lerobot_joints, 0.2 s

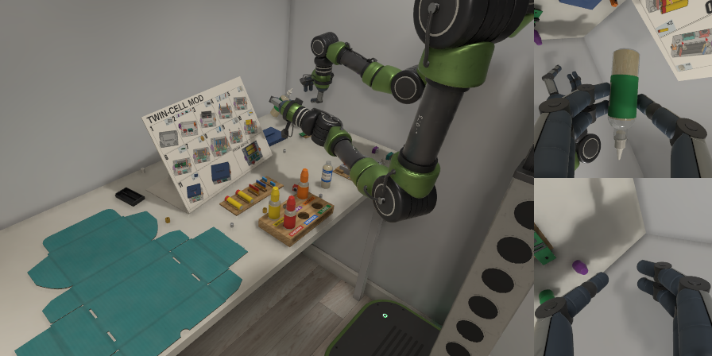R joints 2 31 73 -4 -106 21, 725 -288 965, 56 -31 -77, 72 -27 64, 33, tips 0 -26 145, 12 25 147, -12 24 147. L joints -26 -3 96 -102 -30 -18, 634 -8 1039, 83 -53 -17, 54 72 44, 25, tips 0 22 145, 12 -21 146, -12 -20 146. Torso joints 697. Base. Camera -121 891 1545, 55 -61 -57, -73 -69 3
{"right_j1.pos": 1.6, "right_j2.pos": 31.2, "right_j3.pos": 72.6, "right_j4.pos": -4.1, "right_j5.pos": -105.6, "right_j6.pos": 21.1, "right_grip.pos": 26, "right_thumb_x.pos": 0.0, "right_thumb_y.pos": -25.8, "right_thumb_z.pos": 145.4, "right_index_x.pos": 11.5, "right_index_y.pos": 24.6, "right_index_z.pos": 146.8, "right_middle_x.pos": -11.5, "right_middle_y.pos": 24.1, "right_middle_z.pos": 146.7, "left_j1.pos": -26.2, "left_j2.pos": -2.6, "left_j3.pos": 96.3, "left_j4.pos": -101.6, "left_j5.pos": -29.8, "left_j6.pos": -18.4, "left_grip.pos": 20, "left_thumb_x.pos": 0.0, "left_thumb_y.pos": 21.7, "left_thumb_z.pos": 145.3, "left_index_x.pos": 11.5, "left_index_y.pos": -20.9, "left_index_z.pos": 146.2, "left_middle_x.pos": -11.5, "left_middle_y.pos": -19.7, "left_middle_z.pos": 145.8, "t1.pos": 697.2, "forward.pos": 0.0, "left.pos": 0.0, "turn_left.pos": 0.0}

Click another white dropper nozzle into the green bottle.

{"right_j1.pos": 2.7, "right_j2.pos": 32.3, "right_j3.pos": 68.4, "right_j4.pos": -15.4, "right_j5.pos": -109.4, "right_j6.pos": -9.4, "right_grip.pos": 27, "right_thumb_x.pos": 0.0, "right_thumb_y.pos": -26.2, "right_thumb_z.pos": 145.9, "right_index_x.pos": 11.5, "right_index_y.pos": 24.9, "right_index_z.pos": 147.0, "right_middle_x.pos": -11.5, "right_middle_y.pos": 24.8, "right_middle_z.pos": 146.8, "left_j1.pos": -26.3, "left_j2.pos": -2.6, "left_j3.pos": 96.3, "left_j4.pos": -101.7, "left_j5.pos": -29.9, "left_j6.pos": -18.3, "left_grip.pos": 8, "left_thumb_x.pos": 0.0, "left_thumb_y.pos": 7.9, "left_thumb_z.pos": 140.9, "left_index_x.pos": 11.5, "left_index_y.pos": -7.5, "left_index_z.pos": 141.6, "left_middle_x.pos": -11.5, "left_middle_y.pos": -7.4, "left_middle_z.pos": 141.3, "t1.pos": 697.3, "forward.pos": -0.1, "left.pos": 0.0, "turn_left.pos": 0.0}
